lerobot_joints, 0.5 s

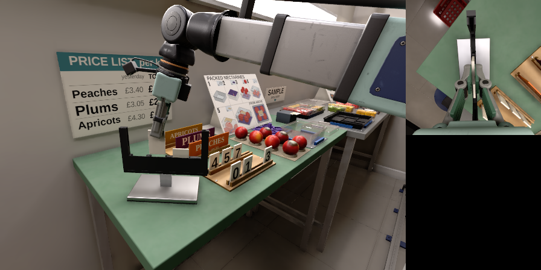R joints 84 101 85 75 10 -87 -35, 158 -655 165, 19 -22 -96, -75 -66 0, 4. Torso joints 639. Base. Camera 423 -257 321, -69 -64 -33, -69 72 3
{"j1.pos": 84.0, "j2.pos": 100.6, "j3.pos": 84.8, "j4.pos": 74.8, "j5.pos": 9.7, "j6.pos": -86.8, "j7.pos": -34.7, "grip.pos": 4, "t1.pos": 638.7, "forward.pos": 0.0, "left.pos": 0.0, "turn_left.pos": 0.0}

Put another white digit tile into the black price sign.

{"j1.pos": 84.0, "j2.pos": 96.8, "j3.pos": 81.5, "j4.pos": 71.5, "j5.pos": 9.8, "j6.pos": -83.1, "j7.pos": -35.4, "grip.pos": 0, "t1.pos": 638.8, "forward.pos": -0.1, "left.pos": 0.0, "turn_left.pos": 0.0}
